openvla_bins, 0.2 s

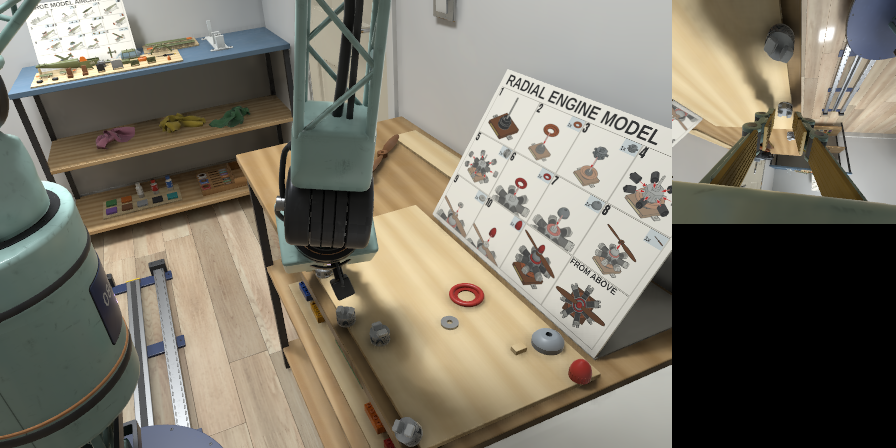R -22 56 860, -4 22 97, -99 15 -8, 36. Camera 1353, -9 -84 -53

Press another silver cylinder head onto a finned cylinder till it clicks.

128 131 134 128 128 128 52
